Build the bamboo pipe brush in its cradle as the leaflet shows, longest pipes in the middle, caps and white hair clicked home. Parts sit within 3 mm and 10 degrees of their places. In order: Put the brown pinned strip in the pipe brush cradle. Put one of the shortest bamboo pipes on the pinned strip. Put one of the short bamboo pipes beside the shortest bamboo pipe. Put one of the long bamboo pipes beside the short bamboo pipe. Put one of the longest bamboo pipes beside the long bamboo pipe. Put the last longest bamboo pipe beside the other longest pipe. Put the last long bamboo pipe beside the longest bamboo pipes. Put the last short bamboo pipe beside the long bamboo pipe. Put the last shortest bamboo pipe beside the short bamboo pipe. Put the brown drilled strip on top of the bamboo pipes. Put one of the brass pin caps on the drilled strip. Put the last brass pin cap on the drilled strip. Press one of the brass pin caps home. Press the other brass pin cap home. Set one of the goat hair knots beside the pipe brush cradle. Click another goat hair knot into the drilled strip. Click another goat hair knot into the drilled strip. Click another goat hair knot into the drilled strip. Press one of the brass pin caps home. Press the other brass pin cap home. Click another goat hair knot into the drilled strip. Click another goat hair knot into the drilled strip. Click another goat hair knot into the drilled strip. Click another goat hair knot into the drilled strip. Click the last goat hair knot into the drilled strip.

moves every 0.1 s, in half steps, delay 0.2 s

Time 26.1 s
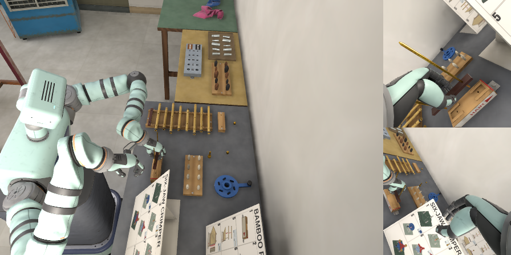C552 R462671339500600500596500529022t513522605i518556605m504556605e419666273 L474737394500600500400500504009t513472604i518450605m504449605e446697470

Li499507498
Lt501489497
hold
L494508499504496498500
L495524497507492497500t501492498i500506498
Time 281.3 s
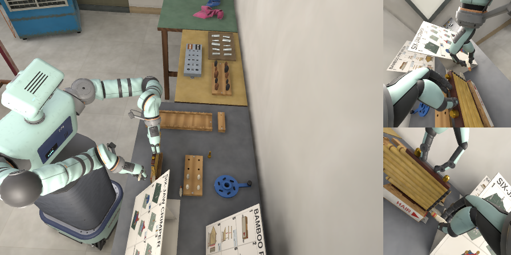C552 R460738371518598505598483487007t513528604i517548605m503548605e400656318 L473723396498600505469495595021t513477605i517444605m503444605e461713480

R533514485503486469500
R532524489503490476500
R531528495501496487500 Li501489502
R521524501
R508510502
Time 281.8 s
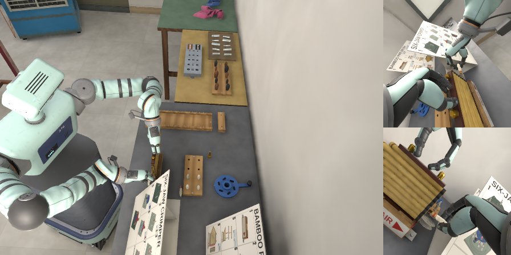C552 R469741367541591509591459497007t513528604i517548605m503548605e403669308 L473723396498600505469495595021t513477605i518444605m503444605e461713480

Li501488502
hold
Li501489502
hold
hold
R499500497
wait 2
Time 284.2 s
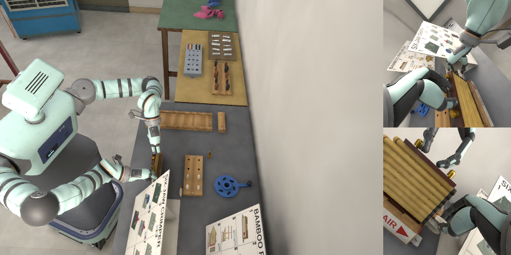C552 R472745371542590509591458496007t512528604i517548605m503548605e407673312 L473723396498600505469495595021t513477605i518444605m503444605e461713480

R499500502t503523490i499484493m501492496
Rt503527487i499482491m501491495 Li501488502
R500498504t503527487i499481491
R499498506
R500498507m500491496 Li500488501
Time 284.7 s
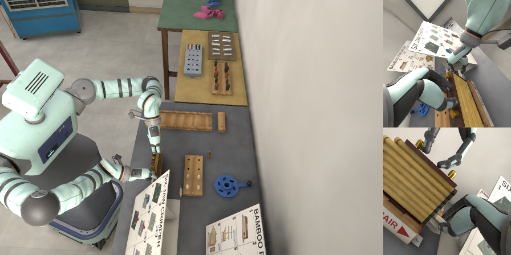C552 R472745372542590509591458496005t512529604i516547605m504547604e407673312 L473723396498600505469495595021t513477605i518444605m503444605e461713480

R498500511
R499498513
R498498515
Rt506526488m502489495 Li501486503
R497500512 Li501485503
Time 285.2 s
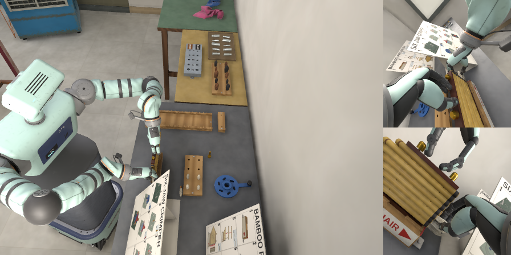C552 R472744373543590509591458495005t510530604i519546605m502548605e408673314 L473723396498600505469494595020t513477605i517446604m503444605e461713480

hold
Li502484503
Rt508526488m499488494 Li502483502
R498500508
R496500502 Li502482502
R496500495t509526487m501489494
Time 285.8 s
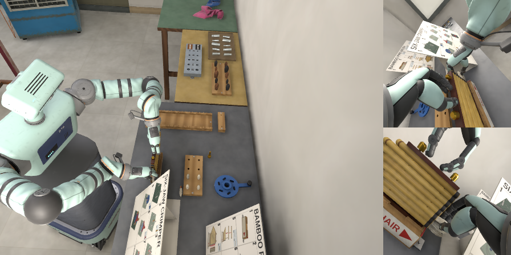C552 R472744373543590509590458495005t509530604i519546605m504548605e408673314 L473723396498600505469494595020t513477605i518446605m503444605e461713480

R498498492e498502496
R500498493e496496495 Li501483502
Re499502497
hold
Li501485501
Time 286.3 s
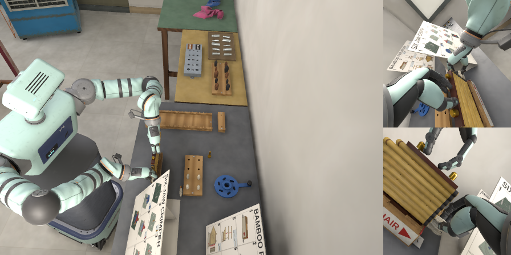C552 R472744372542590509591458496005t513529604i520546605m503547604e407673313 L473723396498600505469495595021t513477605i518443605m503444605e461713480

hold
Li501486502
Li501486502
R500500496
R500498493
hold
R499498495
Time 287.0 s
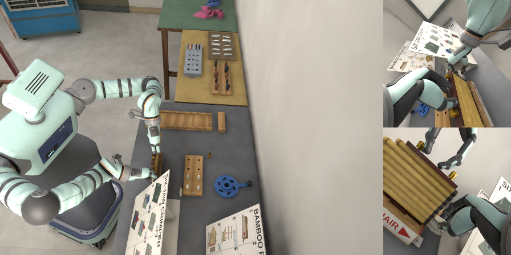C552 R472745372542590509591458496005t513529604i520546605m503547604e407673312 L473723396498600505469495595021t513477605i518443606m503444605e461713480

hold
Li501486501
R499498497t506527487i497481490
hold
hold
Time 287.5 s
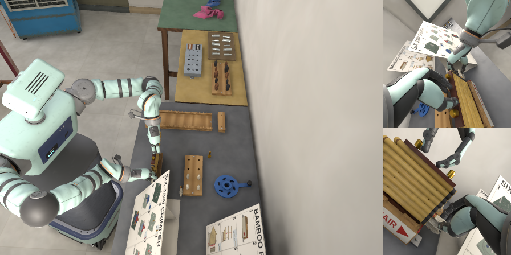C552 R472744371542590509591458496005t513529604i520546605m503547604e407673312 L473723396498600505469495595021t513477605i518443606m503444605e461713480

Rt506523490i499484492m501493496
Rt506520492i500486494m501494497
R500498496t505518494i500488495m501495498
Rt505516494i499489495m500496498 Li502487502
Rt504515495
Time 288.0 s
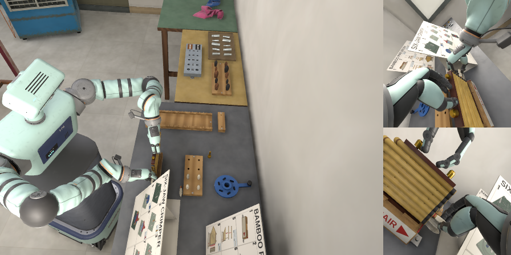C552 R472744371542590509591458496005t513529604i518547605m504547604e407673311 L473723396498600505469495595021t513477605i518443605m503444605e461713480

Ri498490496m500496498
Rt504514495
Ri499491497m500497499
R499498497t504513496
R500498493
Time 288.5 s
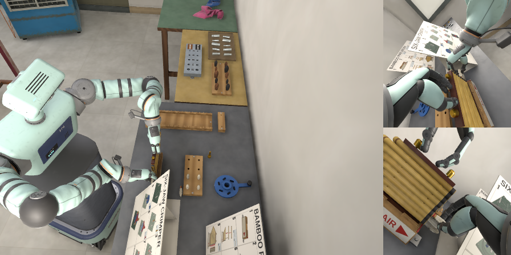C552 R472744371542590509591458496006t513528604i518547605m504547604e406673311 L473723396498600505469495595021t513477605i518443605m503444605e461713480

R501498491500498500500t503513496 Li501487502
R499498490
R499498490
Li501487501
hold
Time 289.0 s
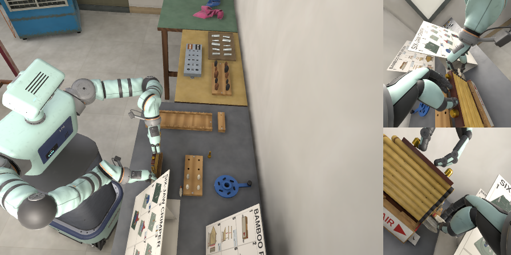C552 R472744370542590509591458497006t514528605i518547606m503547605e406673310 L473723396498600505469495595021t513477605i518444606m503444605e461713480

R499498497
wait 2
R496498500 Li501488502
Re501496505
R496500500
R496500502
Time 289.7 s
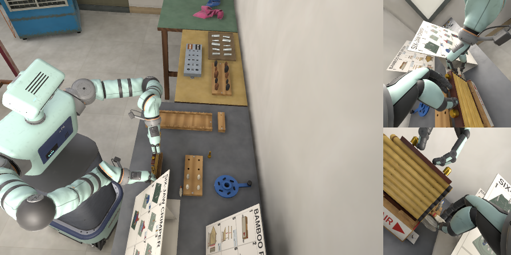C552 R472744369542590510591458497006t514528605i518547606m503547605e405673309 L473723396498600505469495595021t513477605i518443605m503444605e461713480

R500500504
R500498507
R500498507498496499500
R502498508496492500500 Li500488502
hold
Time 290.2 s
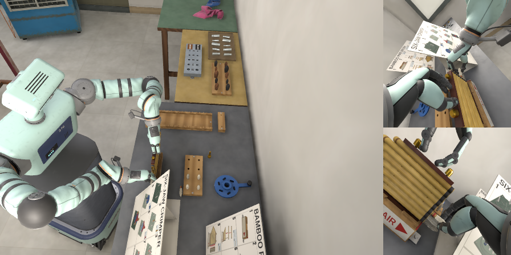C552 R471744370542590510591458497006t514528605i518547606m503547605e406672311 L473723396498600505469495595021t513477605i518444605m503444605e461713480

Rt502513496m500498499
hold
hold
R500498500500498500500t502520492i498486493m501496498 Li501489502
R501498503500496500500t503528487i498481490m501493497
R500498504t504528486
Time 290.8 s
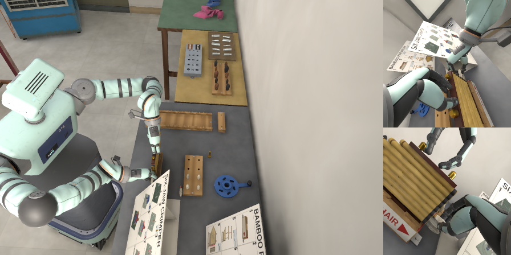C552 R471744371542590509591458501006t513528605i518547606m503547605e406672311 L473723396498600505469495595021t513477605i517444605m503444605e461713480

R500500507498498499500t505529486i500480490m500492496 Li502488502
R499500509
R499498509
R500498512 Li501488502
R499498513
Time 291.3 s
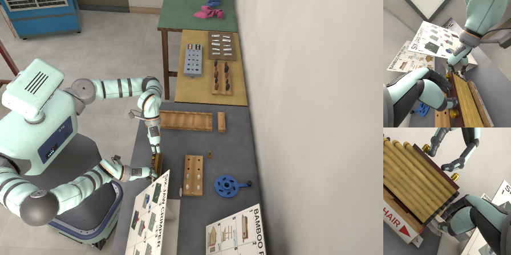C552 R472744373542590509590457503005t512529604i518547605m503546605e407672312 L473723396498600505469495595021t513477605i518444605m503444605e461713480

hold
R498498511 Li501485502
hold
Li501484502
R498500508 Li502483502
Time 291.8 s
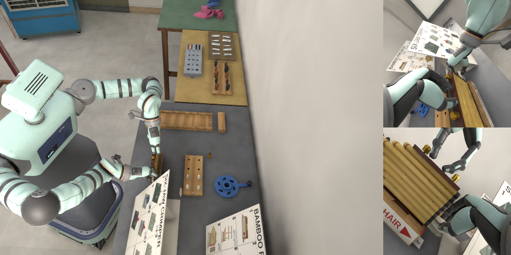C552 R472744373542590509590457503005t510529604i517546605m503547605e407672313 L473723396498600505469494595020t513477605i518447605m503444605e461713480

R497500501
R499500495 Li502483502
R499500490e495496497
R499498490502500501500e496496495 Li501484501
R498498492 Li501485501
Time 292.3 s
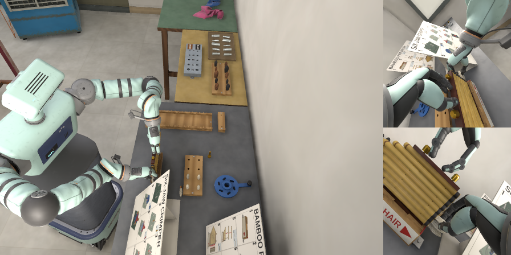C552 R472744373542590509590457503005t512529604i517547605m503546605e407673312 L473723396498600505469494595021t513477605i518444605m503444605e461713480

hold
Li501487502
Li501487502
Rt503521491i499484493m501494497 Li501488502
Rt501508498i500494498m500498499
Rt500499500i500501500m500501500
Rt500499500i500501500m500501500
Rt500498500i499501500m500502500 Li501488501
